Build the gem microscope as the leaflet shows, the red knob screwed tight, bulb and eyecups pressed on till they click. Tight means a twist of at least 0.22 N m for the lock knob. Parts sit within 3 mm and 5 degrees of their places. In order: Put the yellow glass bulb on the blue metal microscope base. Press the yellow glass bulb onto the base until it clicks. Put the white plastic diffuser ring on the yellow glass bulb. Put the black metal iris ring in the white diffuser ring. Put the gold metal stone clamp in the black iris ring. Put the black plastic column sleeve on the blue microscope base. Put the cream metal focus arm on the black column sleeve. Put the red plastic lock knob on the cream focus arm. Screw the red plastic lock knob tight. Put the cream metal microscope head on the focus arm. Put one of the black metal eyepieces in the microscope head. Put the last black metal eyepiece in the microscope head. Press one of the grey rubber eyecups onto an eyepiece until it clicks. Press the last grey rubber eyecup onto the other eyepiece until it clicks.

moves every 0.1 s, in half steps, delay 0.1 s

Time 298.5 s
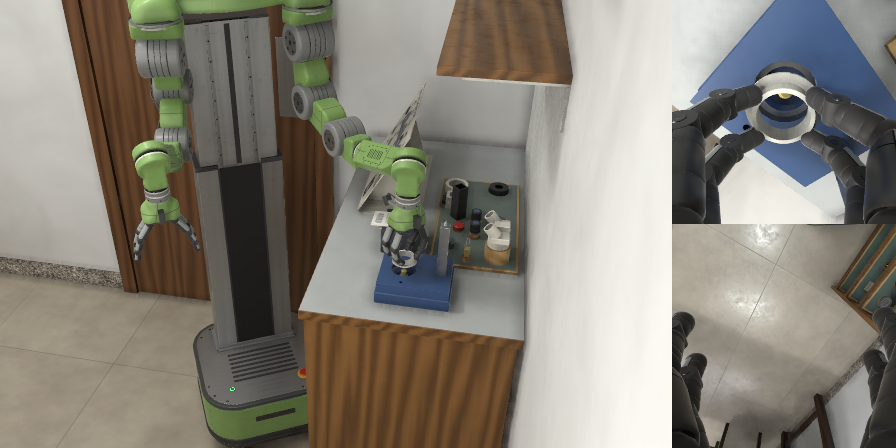C533 R390759625500600500596500530126t518426647i518574647m482574647r482426647e385723698 L541764621500600500584500554030t518523646i518477646m482477646r482522646e503713688

L496512498
L496504500
L498500502
hold
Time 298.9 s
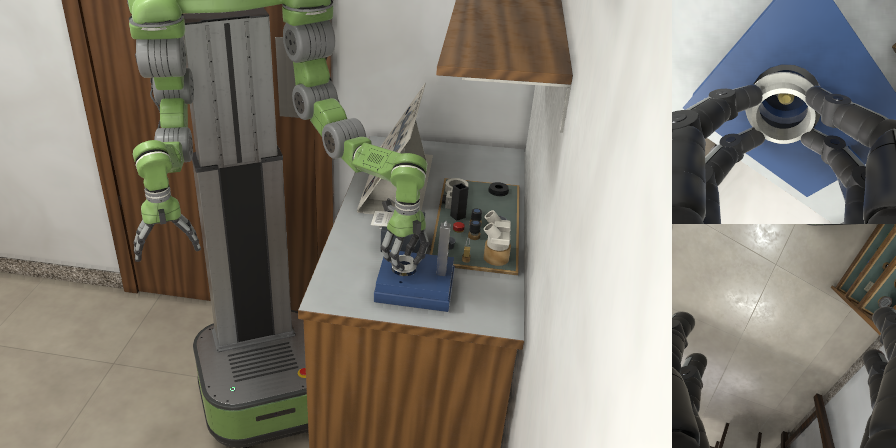C533 R390759625500600500596500530126t518426647i518574647m482574647r482426647e385723697 L541767621500600500584500554030t518523646i518477646m482477646r482522646e503714688

hold
hold
hold
L500504502502500500500
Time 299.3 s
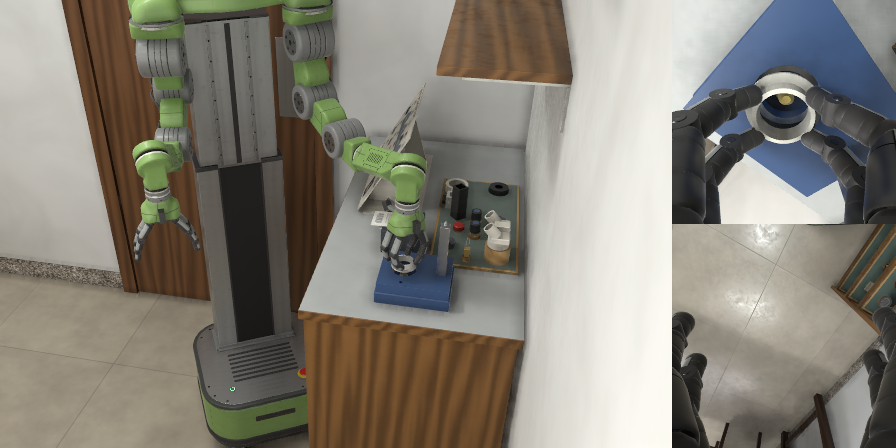C533 R390759625500600500596500530126t518426647i518574647m482574647r482426647e385723697 L540767621500600500584500554030t518523646i518477646m482477646r482522646e503714688

L502508504
L501506506502500502500
L501504506
hold
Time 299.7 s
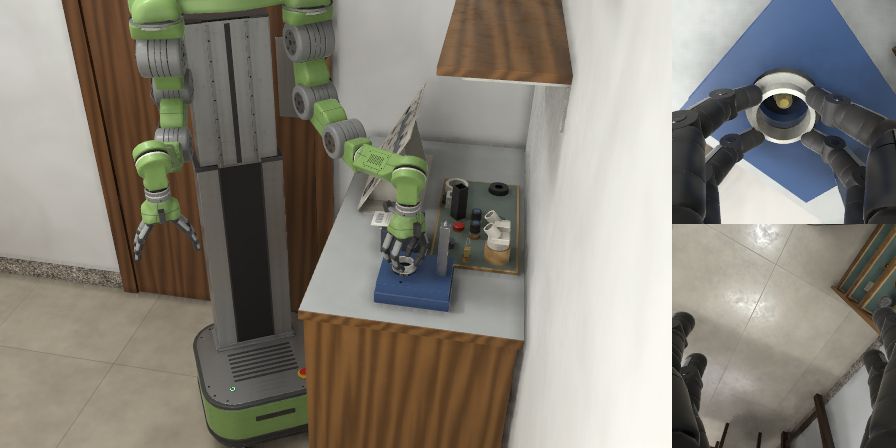C533 R390759625500600500596500530126t518426647i518574647m482574647r482426647e385723697 L541769621499600501584500554030t518523646i518477646m482477646r482522646e503714688

hold
hold
hold
L498500500
L496502500
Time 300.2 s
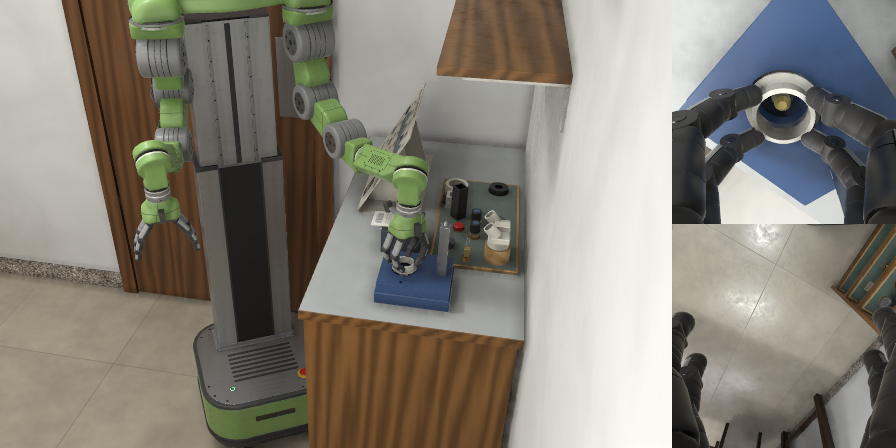C533 R390759625500600500596500530126t518426647i518574647m482574647r482426647e385723697 L541769622499600501584500554030t518523646i518477646m482477646r482522646e503714688

L498504502
L498506502
L498506502
L498506502
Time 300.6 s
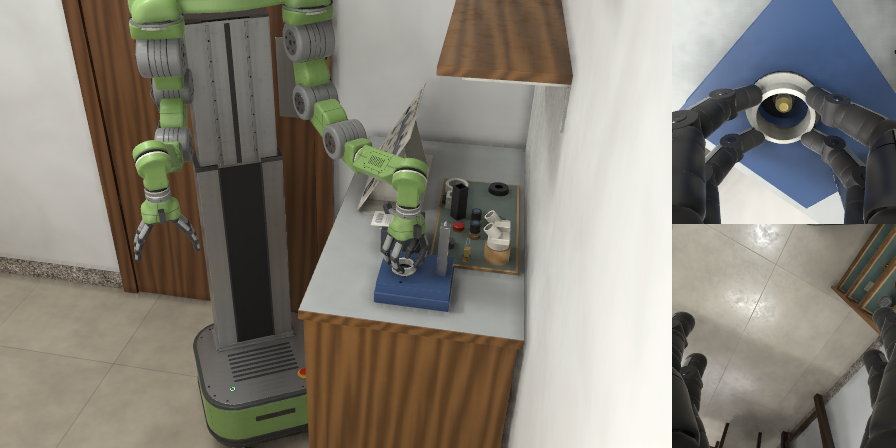C533 R390759625500600500596500530126t518426647i518574647m482574647r482426647e385723697 L541770622499600501584500554030t518523646i518477646m482477646r482522646e503715688

L500506502
L500506502
hold
hold
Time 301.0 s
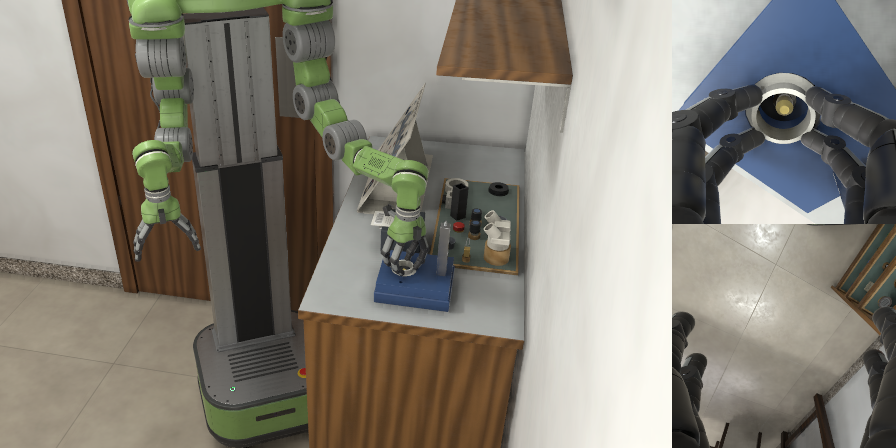C533 R390759625500600500596500530126t518426647i518574647m482574647r482426647e385723697 L541771621499600501584500554030t518523646i518477646m482478646r482522646e503715688

hold
Lt500488496i500517494m500517494r500483494
Lt500496499i500506499m500506499r500494499
Lt500501500i500499500m500499500r500501500
Lt500501500r500501500
Lt500501500i500498500m500498500r500502500
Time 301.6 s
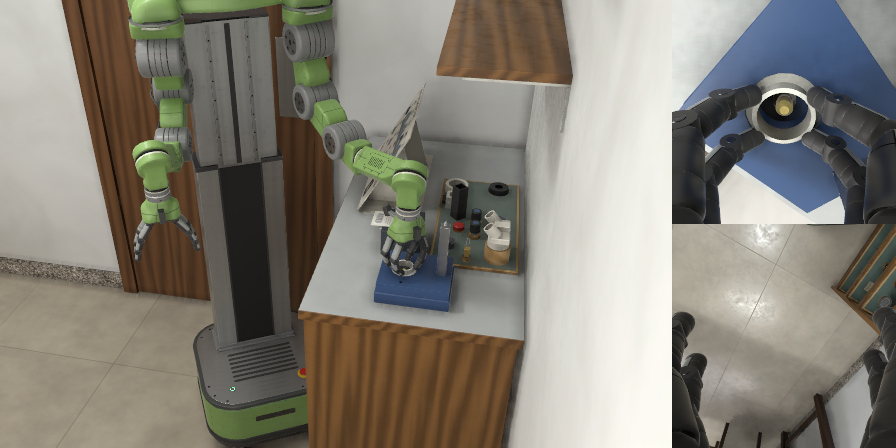C533 R390759625500600500596500530126t518426647i518574647m482574647r482426647e385723697 L541771622499600501584500554032t519524646i518476646m482477646r482523646e503715688

Lt500502500i500498500m500498500r500502500
Lt500504500i500496500m500496500r500505500
Li500495500m500495501
Lm500495501r500506501
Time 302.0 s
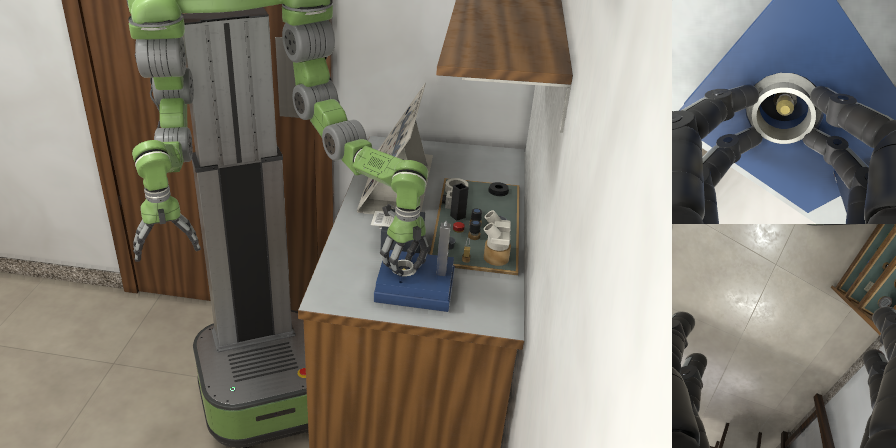C533 R390759625500600500596500530126t518426647i518574647m482574647r482426647e385723697 L541771621499600501584500554038t519527646i518473646m482475646r482524646e503715688

Li500496500
Lt500499500i500499500m500496501r500505501
Li500501500m500496501
Li500502500
hold
L498504504502502500500m500496501
Lr500503501
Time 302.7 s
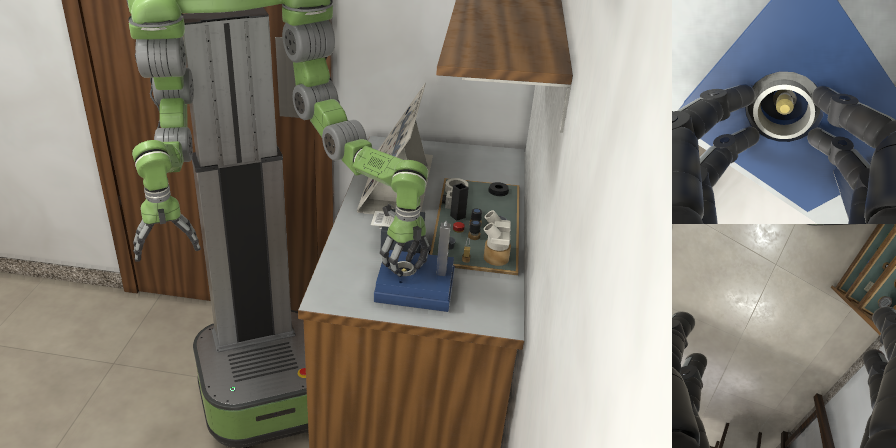C533 R390759625500600500596500530126t518426647i518574647m482574647r482426647e385723697 L541771621499600501584500554041t519528646i518471646m482472646r482528646e503715688

hold
L500502504t500503500i500498500m500493500r500506501
L500490504t500509500i500492500m500486500r500513501
L501474508t500511500i500490500m500483500r500517500
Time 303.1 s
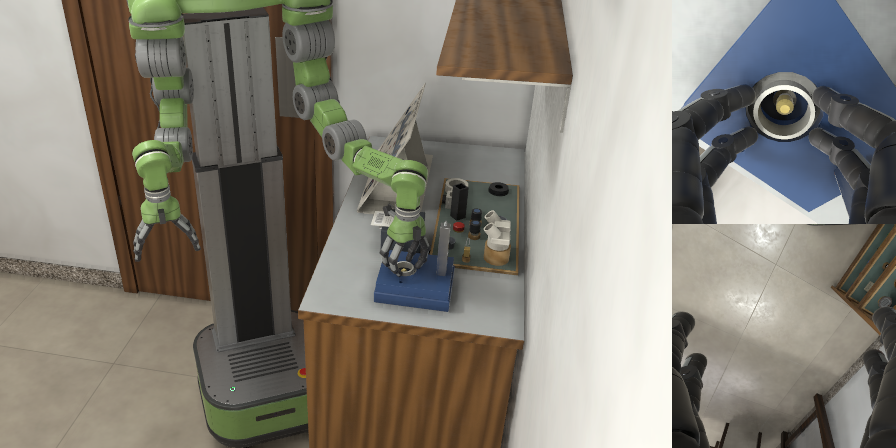C533 R390759625500600500596500530126t518426647i518574647m482574647r482426647e385723697 L541771621499600501585500553043t519529646i518470646m482469646r482531647e503715688

L513452527500498500500m500492500r500509499
L529438553500496500500m500499500r500501499
L541440576500494500500m500503500r500497500
L549450591502494500500m500503500
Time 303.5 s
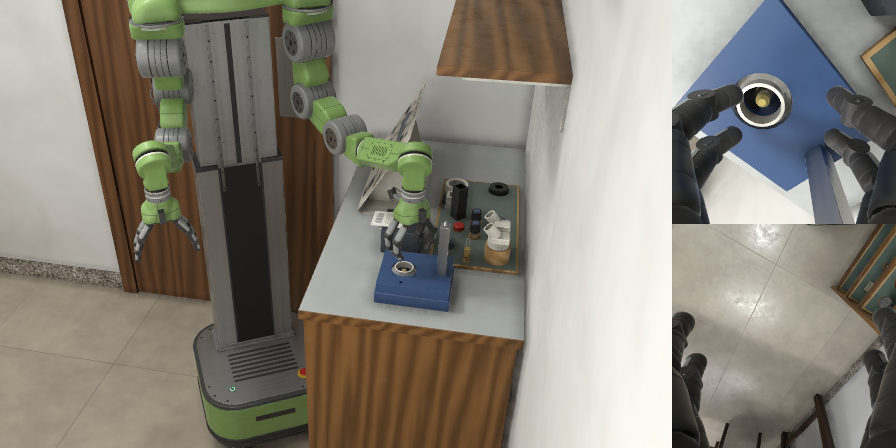C533 R390759625500600500596500530126t518426647i518574647m482574647r482426647e385723697 L545761629500600501584500555061t519539646i518462646m482458646r482541646e504713691

L555458598502494500500
L555466600502492500500r500499500
L556472602502492500500
L556474602502492500500
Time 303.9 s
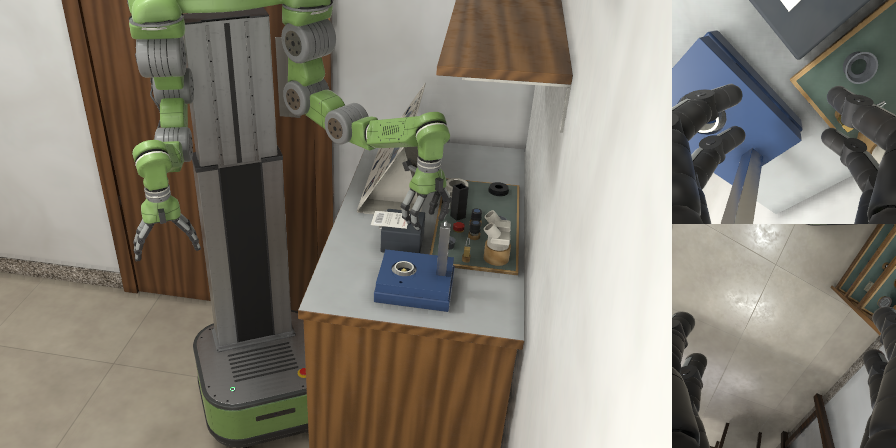C533 R390759625500600500596500530126t518426647i518574647m482574647r482426647e385723697 L557752650500600500581500559062t519539646i518461646m482460646r482540647e505710702

L556476604502492500500
L556480604502492500500
L558484604502490500500
L558486604502490500500
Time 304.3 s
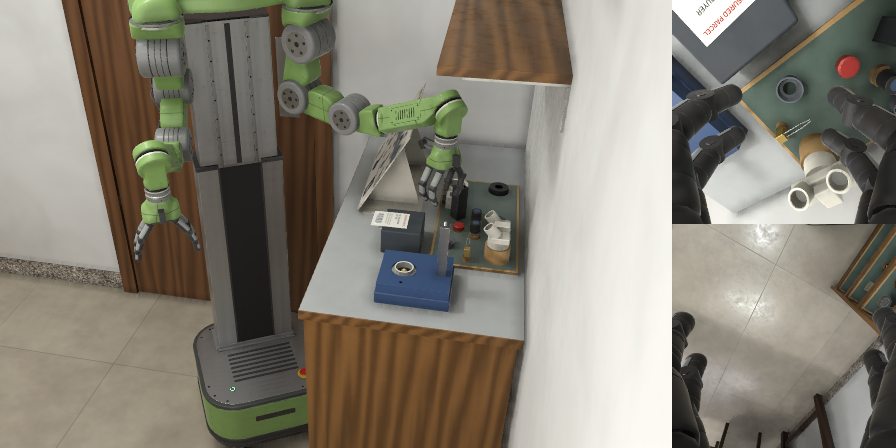C533 R390759625500600500596500530126t518426647i518574647m482574647r482426647e385723697 L570747672499600500577501564062t519539646i518461646m482461646r482539646e507707711

L560490604502490500500e523482528
L560494602502490498500e528484527
L561496600502492498500e534490527
L563502601502492498500e540494526
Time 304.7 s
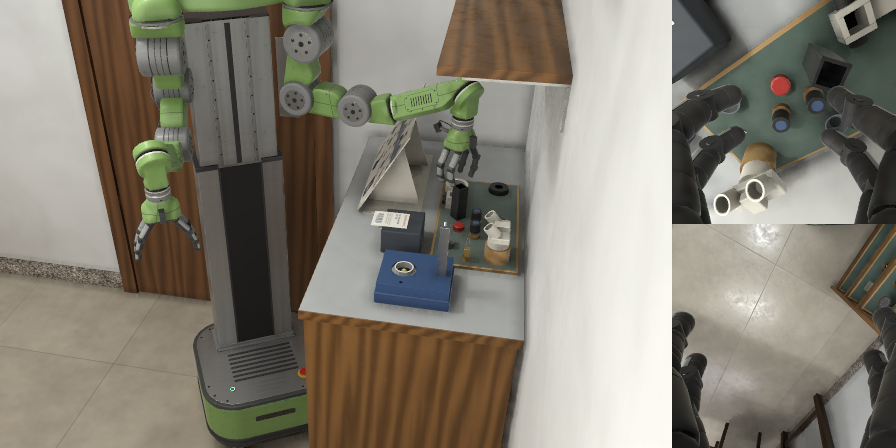C533 R390759625500600500595500530126t518426647i518574647m482574647r482426647e385722697 L584746694499600500572500569062t519539646i518461646m482461646r482539646e513703717

L565506599500490498500e545494529
L565510597500492498500
L567516595500492498500
L570524591500492498500
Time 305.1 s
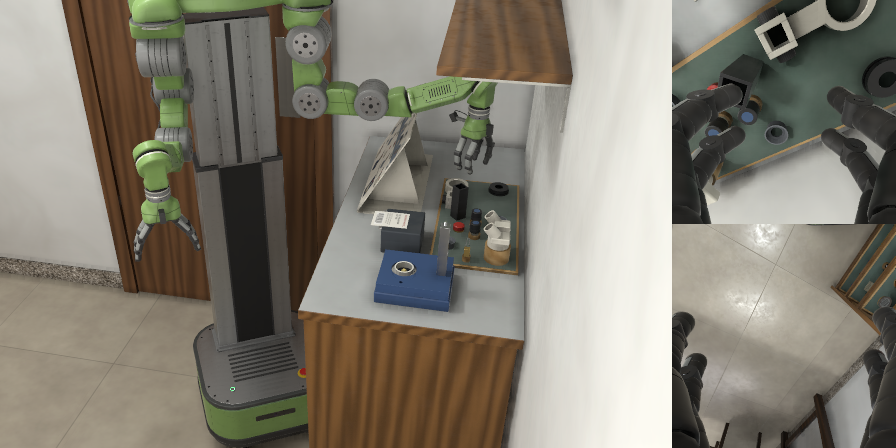C533 R390759625500600500596500530126t518426647i518574647m482574647r482426647e385723697 L599748715499600500567501574062t519539646i518461646m482461646r482539646e523702723

L570534585502492498500
L571542579502492496500
L570554569500494496500
L563564556500494496500
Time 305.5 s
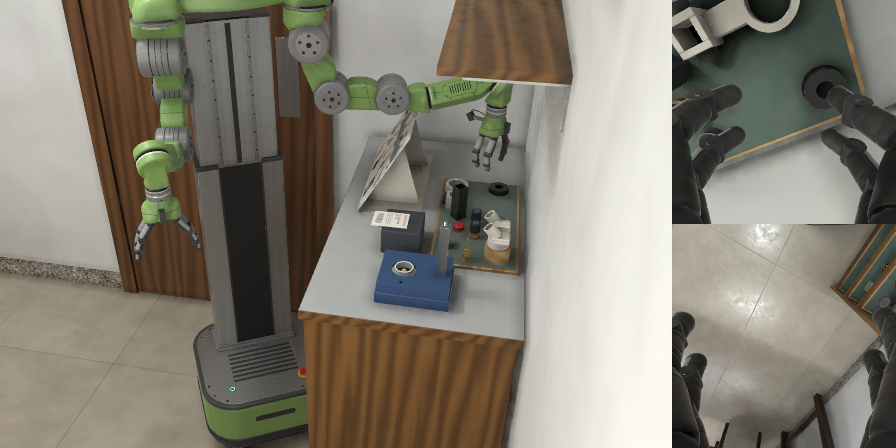C533 R390759625500600500596500530126t518426647i518574647m482574647r482426647e385723697 L615756733498600500563501578062t519539646i518461646m482461646r482539646e537700730

L549564537
L532558519500496496500
L515544510
L504526502
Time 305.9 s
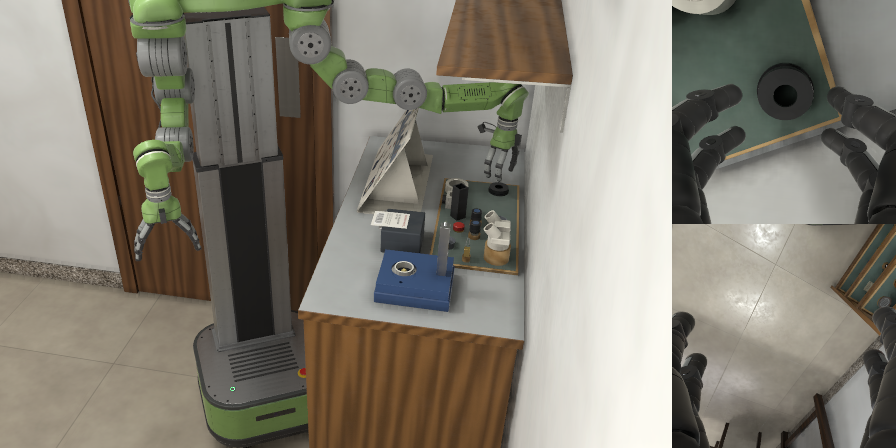C533 R390759625500600500596500530126t518426647i518574647m482574647r482426647e385723697 L625770741498600500560501580062t519539646i518461646m482461646r482539646e549698734

L498512500500500496500
hold
hold
hold
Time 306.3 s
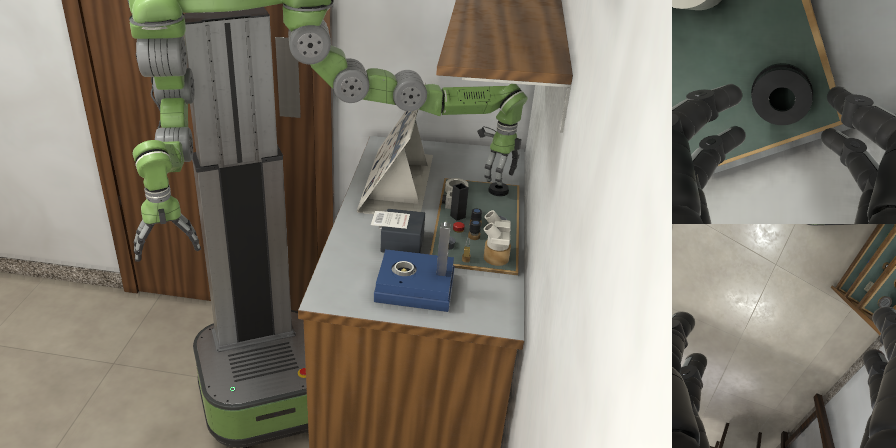C533 R390759625500600500596500530126t518426647i518574647m482574647r482426647e385723697 L625773741499600500560500580062t519539646i518461646m482461646r482539646e549699735

L500512500
L500526498498500498500
L498534498
L496536500
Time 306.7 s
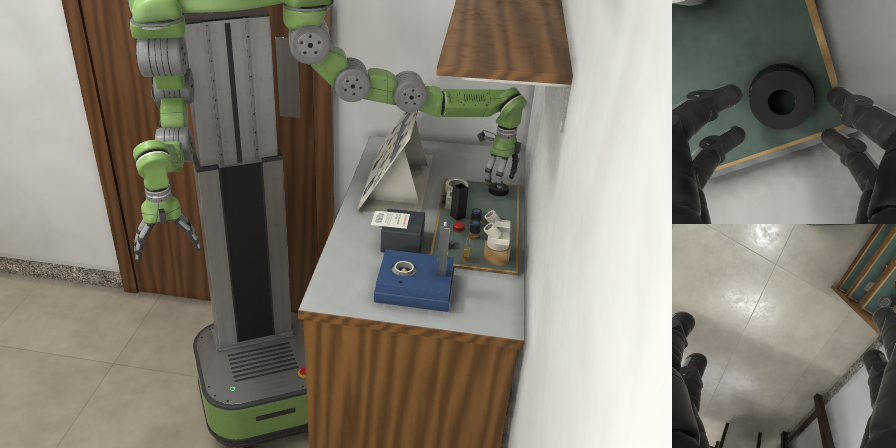C533 R390759625500600500596500530126t518426647i518574647m482574647r482426647e385723697 L626777740500600500560500580062t519539646i518461646m482461646r482539646e549700735

L496528500
L498516500
L498506500
hold
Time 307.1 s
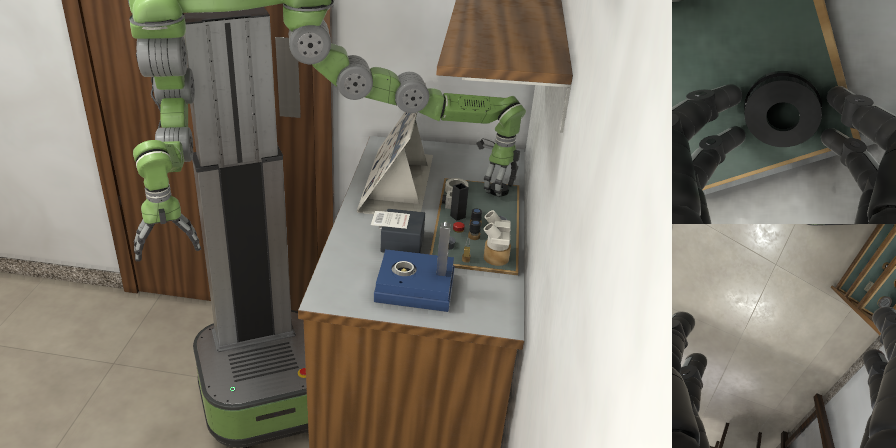C533 R390759625500600500596500530126t518426647i518574647m482574647r482426647e385723697 L626783740500600500560500580062t519539646i518461646m482461646r482539646e551701735

L496498502
hold
Lt500497500i500503500m500503500r500497500
Lt500495500i500505500m500505500r500495500
Lr500495500
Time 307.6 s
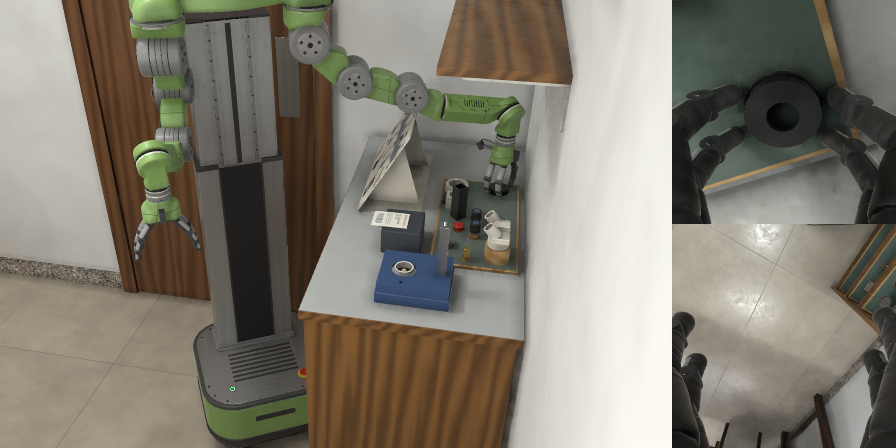C533 R390759625500600500596500530126t518426647i518574647m482574647r482426647e385723697 L626783740500600500560500580061t519539646i518461646m482461646r482539646e550701735

Lt500495500i500505500m500505500r500495500
Lt500495500i500505500m500505500r500495500
Lt500495500m500505500r500495500
Lt500495500i500504500m500505500r500495500
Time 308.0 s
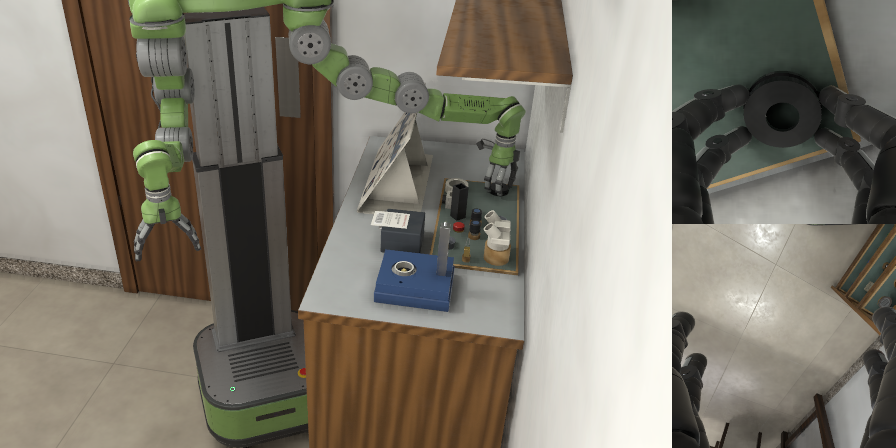C533 R390759625500600500596500530126t518426647i518574647m482574647r482426647e385723697 L626783740500600500560500580049t519532646i518467646m482467646r482533647e550701735

Lt499500500i500499500m500505500r500495500
Lt500501500m500505500r500495500
Lt500499500i500502500m500501500r500499500
Lt500491498i500511498m500509498r500491498
Lt500485496i500520495m500519494r500481494
Lt500482495i500524493m500525492r500475492
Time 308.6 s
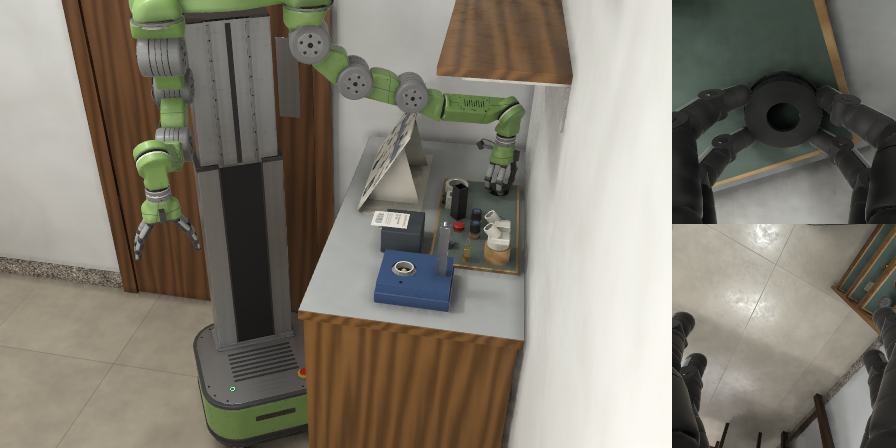C533 R390759625500600500596500530126t518426647i518574647m482574647r482426647e385723697 L626783740500600500560500580044t519529646i518469646m482471647r482528647e550701735

Lt500484495r500477492
hold
Li500523493
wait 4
L496496502
hold
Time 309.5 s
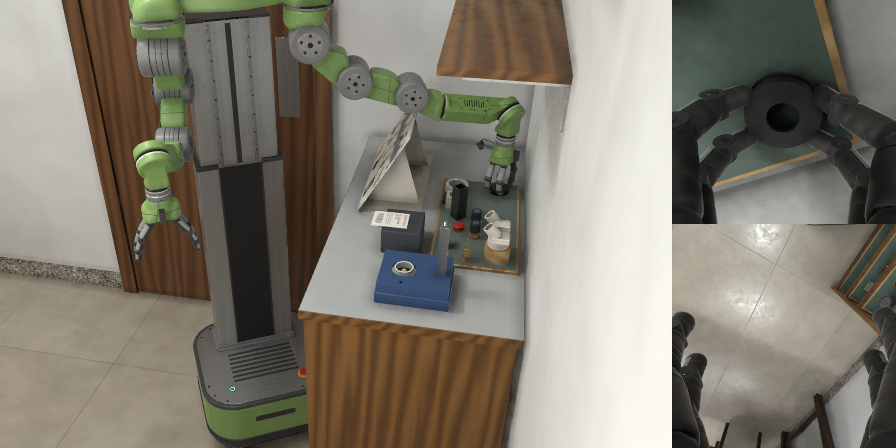C533 R390759625500600500596500530126t518426647i518574647m482574647r482426647e385723697 L626783740500600500560500580042t519528646i518470646m482472646r482527646e550701735

hold
hold
L496484502
L496466500
L492438497
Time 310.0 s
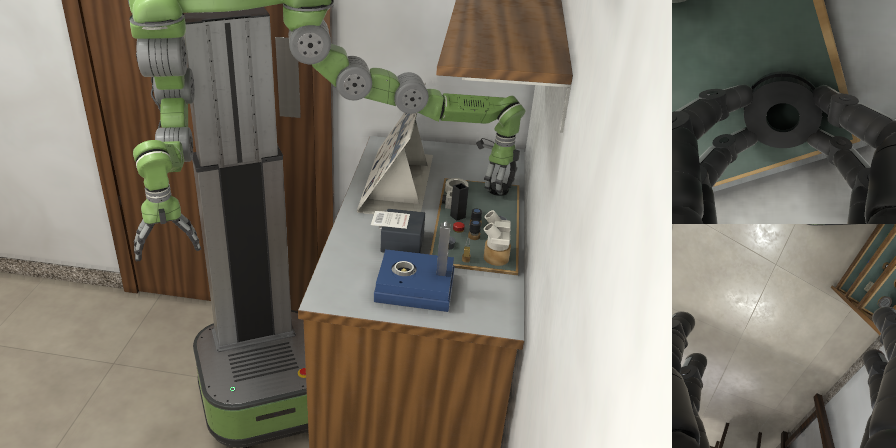C533 R390759625500600500596500530126t518426647i518574647m482574647r482426647e385723697 L625781740500600500560500580042t519528646i518470646m482472646r482527646e550701735

L487414493500498500500
L479402484500496500500
L474396473500496502500
L467396463500496502500
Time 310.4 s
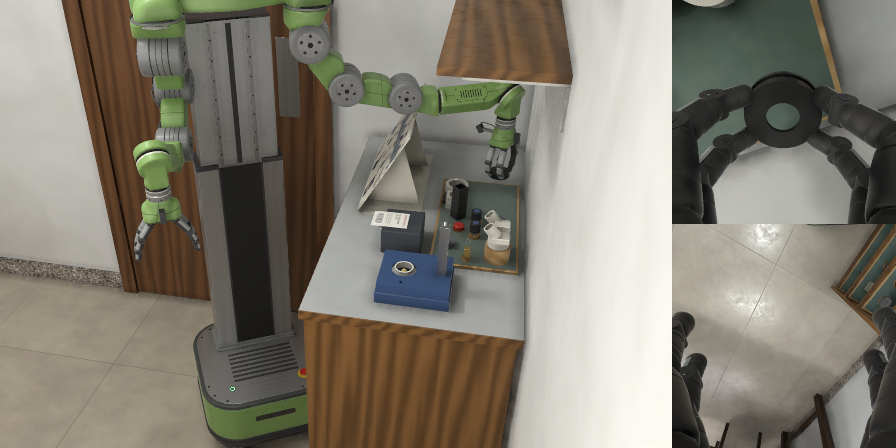C533 R390759625500600500596500530126t518426647i518574647m482574647r482426647e385723697 L623765738501600500559499581042t519528646i518470646m482472646r482527646e545701733

L462404452500494502500
L457414442500494502500
L453424429500496504500
L450440419500496504500
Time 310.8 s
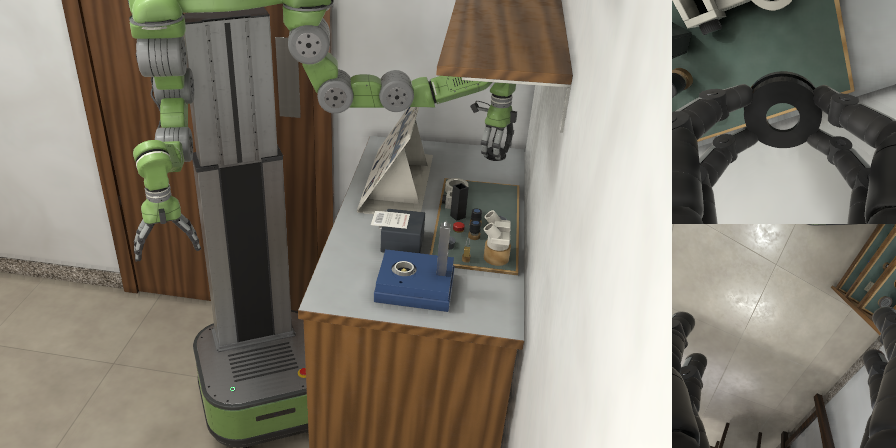C533 R390759625500600500596500530126t518426647i518574647m482574647r482426647e385723697 L616744728502600500556499583042t519528646i518470646m482472646r482527646e539697729

L446456412500494504500
L445472406500494504500
L443486404500494502500
L443504404500496502500
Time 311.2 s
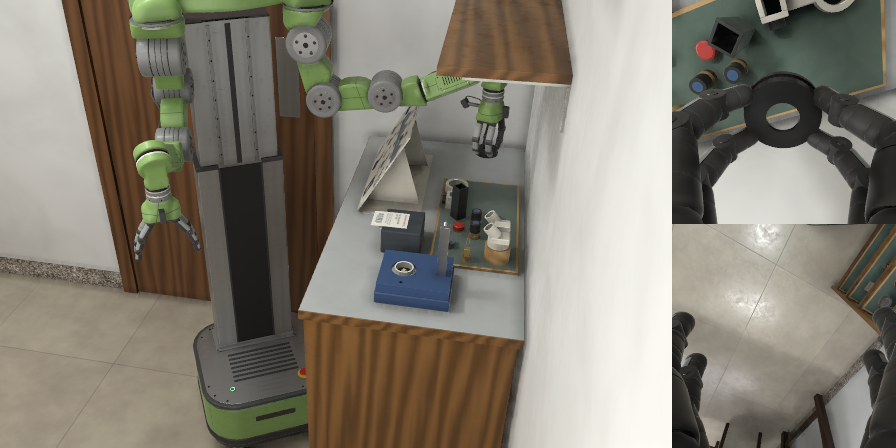C533 R390759625500600500596500530126t518426647i518574647m482574647r482426647e385723697 L605734709501600500552499585042t519528646i518470646m482472646r482527646e531695721

L443518404500496502500
L445530406500496502500
L446538410500496502500
L448548419498496502500
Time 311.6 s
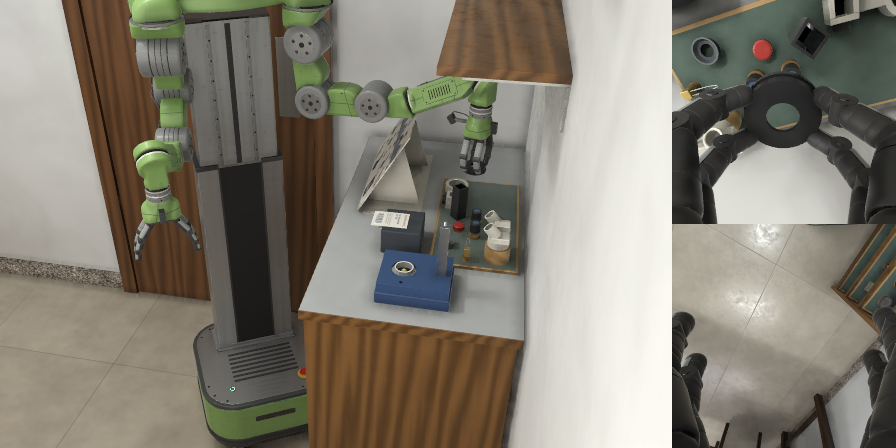C533 R390759625500600500596500530126t518426647i518574647m482574647r482426647e385723697 L593738688501600501549499587042t519528646i518470646m482472646r482527646e524700713

L449552427498496502500
L458548440
L466542455
L476530474t499485496i501524493m501524493r501478493
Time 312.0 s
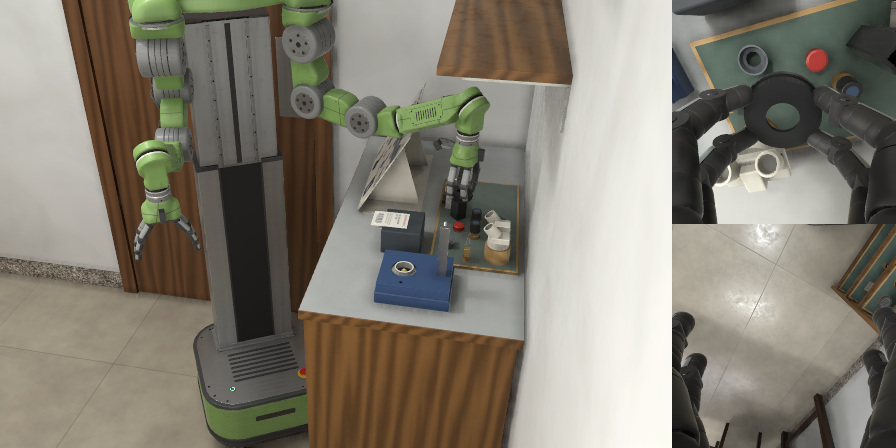C533 R390759625500600500596500530126t518426647i518574647m482574647r482426647e385723697 L582749671500600501547499588042t519528646i518470646m482472646r482527646e518709707

L485518487i501524493m501524493r501478493
L492508495i501524493m501523493r501478493
Li501523493m501523492r501478493
Li501523493m501523492r501478493
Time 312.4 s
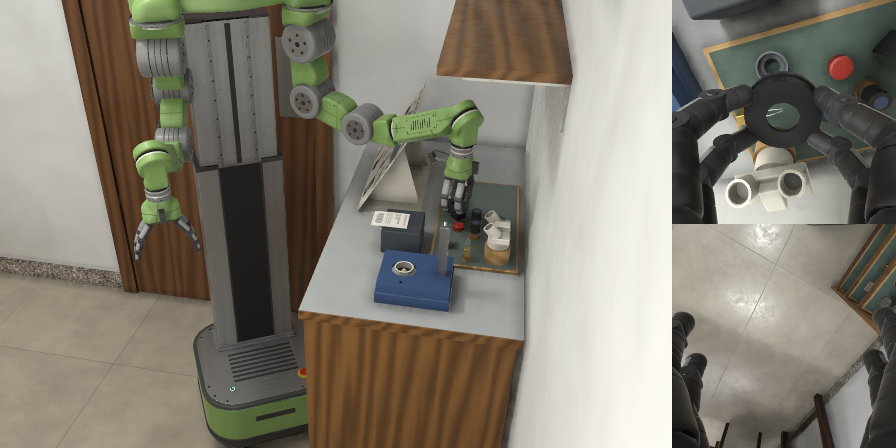C533 R390759625500600500596500530126t518426647i518574647m482574647r482426647e385723697 L579754667500600501547500588042t519528646i518470646m482472646r482527646e516712706

Li501523493m501523492r501478493
Li501523493m501523492r501478493
Li501523493m501523492r501478493 B503494500
Li501523493m501523492r501478493 B510484500
Li501523493m501523492r501478493 B517473500
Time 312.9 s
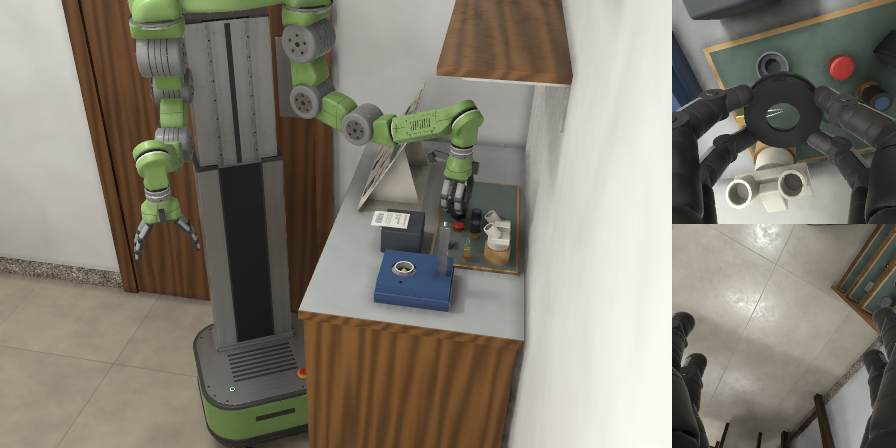C533 R390759625500600500596500530126t518426647i518574647m482574647r482426647e384723697 L579754667500600500547500588042t519528646i518470646m482472646r482527646e515712706

Li501523493m501523492r501478493 B523464500
Li501523493m501523492r501478493 B528456500
Li501523493m501523492r501478493 B531450500
Li501523493m501523492r501478493 B533448500
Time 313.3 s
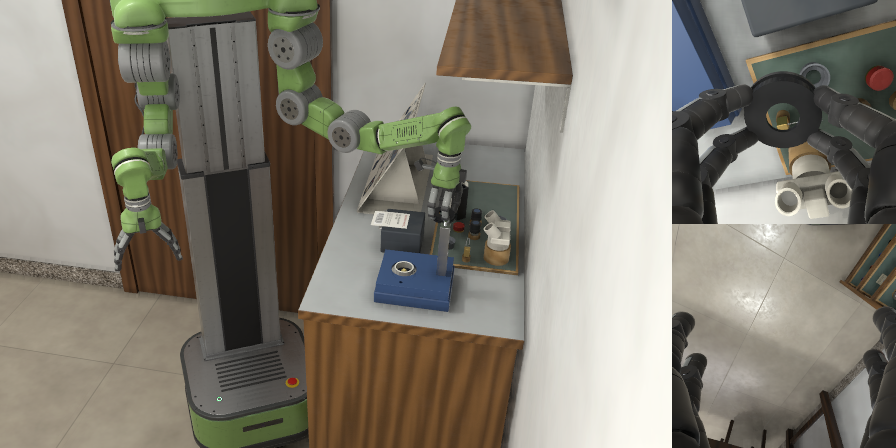C533 R378759611500600500596500530126t518426647i518574647m482574647r482426647e373723683 L567754653500600500547500588042t519528646i518470646m482472646r482527646e504712692

L502498504500498500500i502523493m502523492r502478493 B533448500
Li502523493m502523492r502478493 B530452500
Li502523493m502523492r502478493 B527458500
Li502523493m502523492r502478493 B522465500
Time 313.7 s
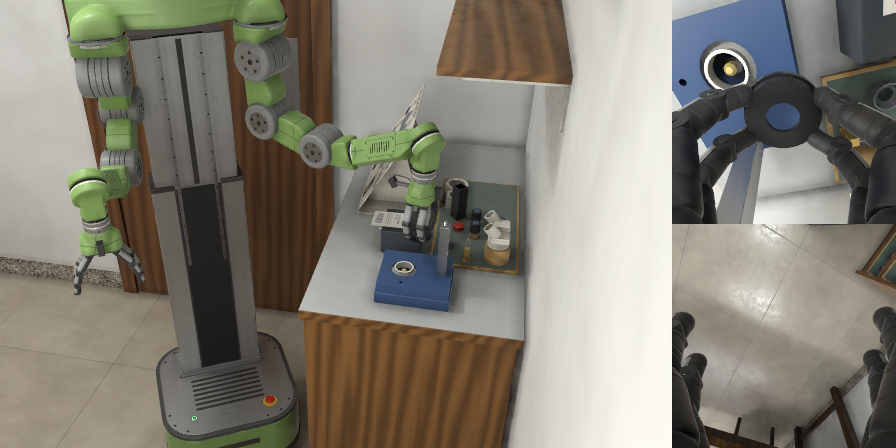C533 R360759590500600500595500530126t518426647i518574647m482574647r482426647e356723663 L549754632500600501546499589042t519528646i518470646m482472646r482527646e487712672

Li502523493m502523492r502478493 B516474500
Li502523493m502523492r502478493 B509485500
Li502523492m502523492r502478493
Li502523492m502523492r502478493
